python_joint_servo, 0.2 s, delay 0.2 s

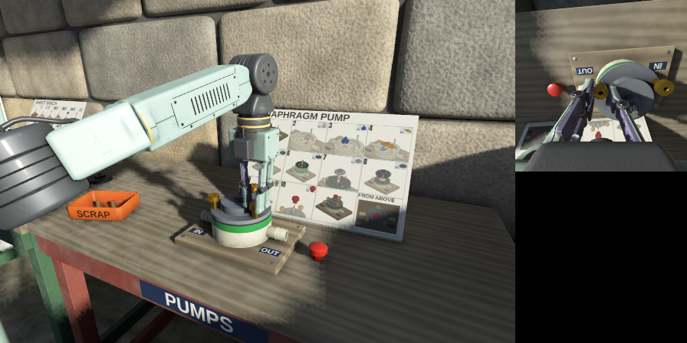R joints 109 106 -74 94 -72 104 -9, 481 -431 121, 0 0 -100, 3 100 0, 23. Torso joints 559. Base. Camera 7 -710 372, 82 47 -33, 49 -87 -1
arm.servo_j([1.903, 1.851, -1.287, 1.642, -1.261, 1.821, -0.155])
arm.gripper.move(0.023)
torso.move(0.559)
base.move(0.000, 0.000, 0.000)

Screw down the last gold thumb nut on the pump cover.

arm.servo_j([1.914, 1.885, -1.318, 1.643, -1.231, 1.787, 0.197])
arm.gripper.move(0.010)
